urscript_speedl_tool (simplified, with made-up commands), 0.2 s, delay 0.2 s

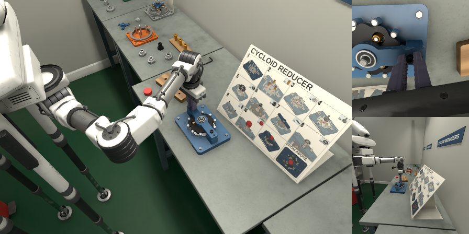R -1 767 680, 0 100 0, -64 0 77, 12. Base. Camera 846, -7 77 63, 100 9 0

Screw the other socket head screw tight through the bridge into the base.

speedl(in_tool([0.001, 0.000, 0.002, -0.01, 0.01, 2.01]), a=5)
rq_move(255)
set_base([0.000, 0.000, 0.00])
